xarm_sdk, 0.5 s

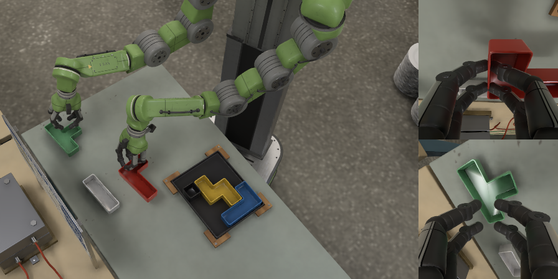R 553 -445 970, 20 -8 -98, -69 69 -20, 16, tips 18 -16 146, 18 16 147, -18 16 146, -18 -16 146. L 567 -184 942, 31 -4 -95, 29 96 5, 0, tips 18 7 145, 18 -5 146, -18 -5 146, -18 7 145. Base. Camera 1211 336 2512, -47 -18 -86, -47 88 7
right.set_servo_cartesian([552.7, -444.6, 969.5, -168.4, 4.5, -134.2])
right.set_gripper_position(108)
right.move_thumb(18.4, -15.9, 146.4)
right.move_index(18.4, 16.2, 146.7)
right.move_middle(-18.4, 15.7, 146.1)
right.move_ring(-18.4, -15.7, 146.1)
left.set_servo_cartesian([567.1, -183.7, 941.6, 176.9, 18.3, 162.2])
left.set_gripper_position(0)
left.move_thumb(18.4, 6.7, 145.3)
left.move_index(18.4, -5.5, 145.6)
left.move_middle(-18.4, -5.4, 145.8)
left.move_ring(-18.4, 6.7, 145.3)
base.move(0.0, 0.0, 0.0)

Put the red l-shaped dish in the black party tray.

right.set_servo_cartesian([577.8, -477.0, 962.7, -173.2, 0.3, -117.1])
right.move_index(18.4, 16.1, 146.2)
right.move_middle(-18.4, 16.1, 146.2)
right.move_ring(-18.4, -16.1, 146.2)
left.set_servo_cartesian([532.6, -128.0, 949.4, 174.7, 18.3, 140.4])
left.move_thumb(18.3, -19.0, 128.6)
left.move_index(18.4, 31.2, 118.2)
left.move_middle(-18.4, 33.1, 117.0)
left.move_ring(-18.4, -30.7, 117.8)
base.move(0.1, 0.0, 0.0)
